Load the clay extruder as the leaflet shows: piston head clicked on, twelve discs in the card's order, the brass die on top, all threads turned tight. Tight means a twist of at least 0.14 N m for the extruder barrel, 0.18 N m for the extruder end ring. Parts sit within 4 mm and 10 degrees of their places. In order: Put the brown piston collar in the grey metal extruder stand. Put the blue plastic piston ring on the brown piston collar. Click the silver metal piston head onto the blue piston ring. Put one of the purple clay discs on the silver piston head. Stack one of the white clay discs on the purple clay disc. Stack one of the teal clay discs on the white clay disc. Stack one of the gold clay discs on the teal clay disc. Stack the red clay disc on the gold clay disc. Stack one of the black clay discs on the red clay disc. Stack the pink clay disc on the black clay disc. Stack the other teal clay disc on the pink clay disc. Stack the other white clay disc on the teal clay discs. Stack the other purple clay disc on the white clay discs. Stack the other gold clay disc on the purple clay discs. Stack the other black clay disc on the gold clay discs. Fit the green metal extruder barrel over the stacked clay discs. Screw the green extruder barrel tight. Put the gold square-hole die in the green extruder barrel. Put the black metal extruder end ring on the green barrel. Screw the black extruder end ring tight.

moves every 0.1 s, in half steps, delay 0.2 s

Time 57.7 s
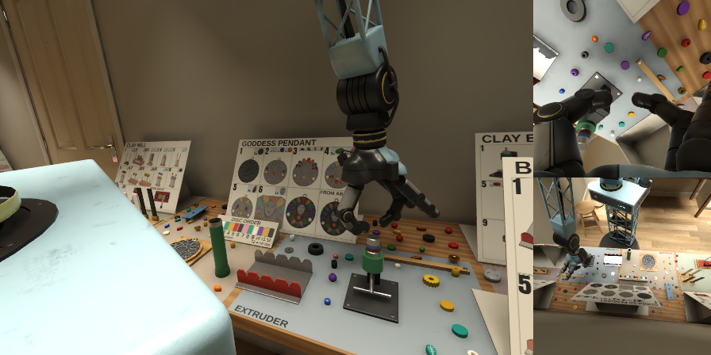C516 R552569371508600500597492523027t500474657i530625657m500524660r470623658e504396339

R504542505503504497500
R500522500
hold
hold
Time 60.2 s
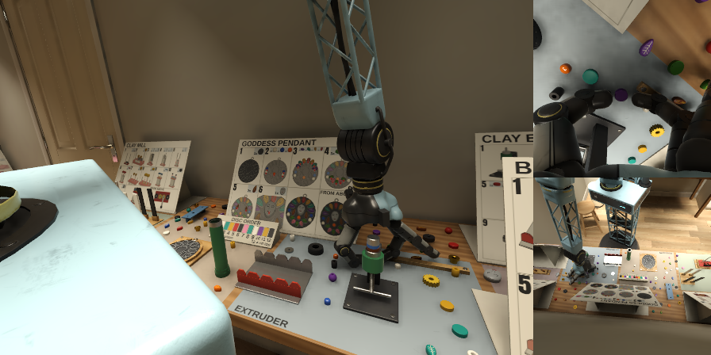C516 R553590375509600501599491511027t500474657i530625657m500524660r470623659e513413351

hold
Rm500495500
Rt500503500m500495500
Rm500495500
Rt500503500m500495500
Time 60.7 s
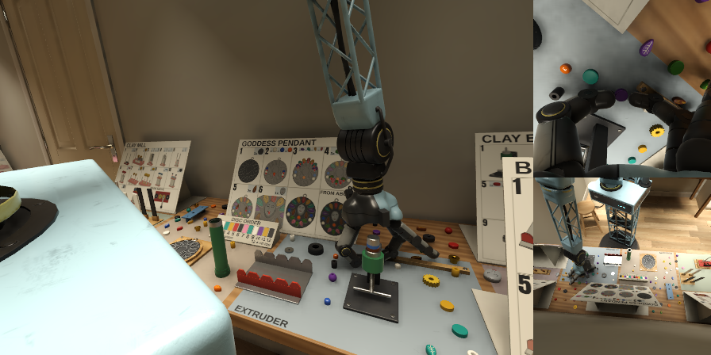C516 R553590375509600501599491511018t500478657i530625657m500519660r470622659e513413351

Rt500499500m500499500
Rt500500499i500498502m500498498r500500499
Ri500495504r500498502
Rt500502499i500494505m500497499r500497502
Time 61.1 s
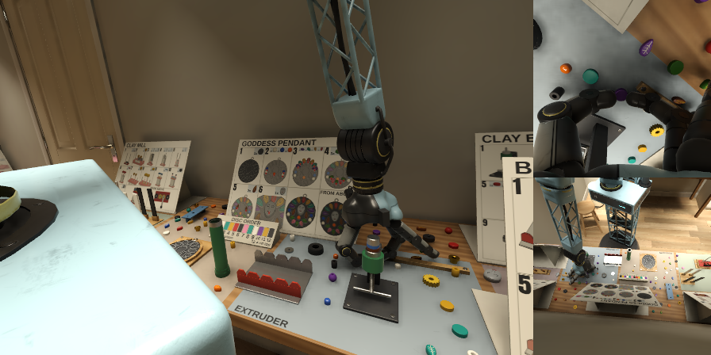C516 R553590375509600501599491511013t500479658i530625657m500516660r470622659e513413351

Ri500495504r500499501
R500492500i500493505r500499500
R500478500r500501499
R500456497500498500500i500494504
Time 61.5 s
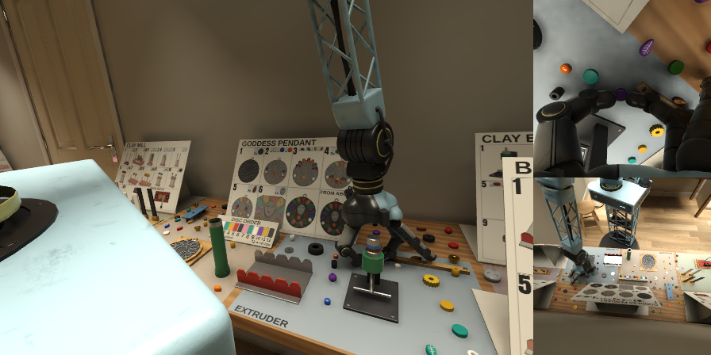C516 R553590375509600501599491511013t500479657i530619662m500515660r470616665e513413351

R499434496500496500500i500496503r500496503
R495414488500490500500
R491396479498480501500
R486390467498466501500
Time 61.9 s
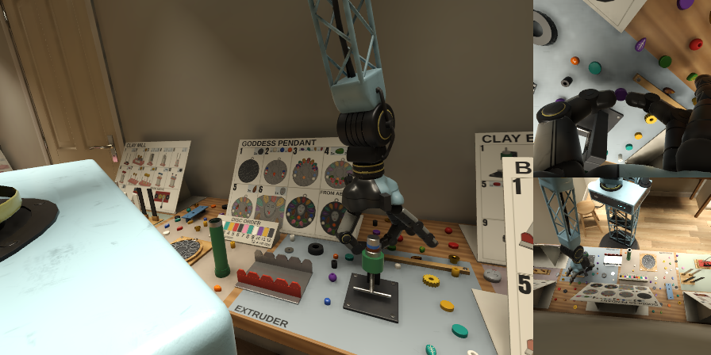C516 R553580374509600501599491513012t500479657i530612667m500515660r470615665e510406347

R482394453500452503500
R477412441498442504500
R475434435497436503500
R472458438497436503500
